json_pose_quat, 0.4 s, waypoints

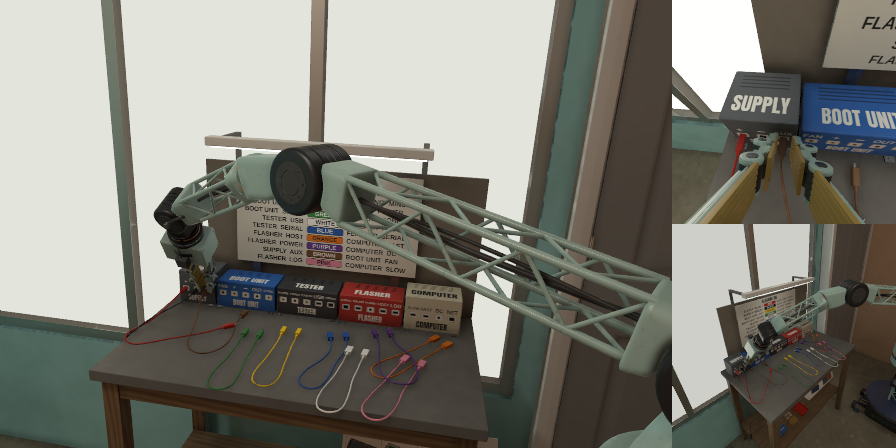R 998 -744 88, 8 -58 -81, -99 1 -11, 21. Camera 386 554 694, 16 -94 -28, -98 -18 4
{"arm": {"position": [0.998, -0.744, 0.088], "rotation": [0.179, 0.656, -0.689, 0.250], "gripper": 0.021}}

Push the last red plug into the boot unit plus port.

{"arm": {"position": [0.893, -0.644, 0.089], "rotation": [0.244, 0.558, -0.773, 0.177]}}
